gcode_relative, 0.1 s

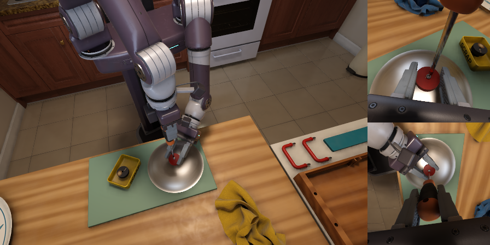R 467 -104 239, 1 0 -100, 100 -5 1, 32. L 470 -108 69, 44 -74 -51, -86 -52 0, 40. Base. Camera 768 -190 693, -54 24 -81, 47 88 -5

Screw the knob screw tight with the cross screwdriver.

T1 G91 G1 X-0.8 Y-0.7 Z-0.2 A0.0 B0.0 C12.3 S0.0
T2 G91 G1 X0.0 Y0.0 Z0.0 A0.0 B0.0 C0.0 S30.2
